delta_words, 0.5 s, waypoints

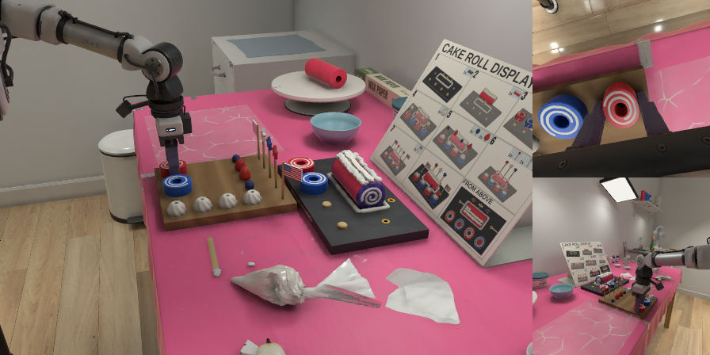R -203 485 993, 0 100 0, -26 0 97, 44. Base. Camera 1280, -1 46 89, 100 1 0

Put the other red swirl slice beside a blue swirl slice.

R right 20 up 60 near 10 tipaway 0 close 4 B500500500
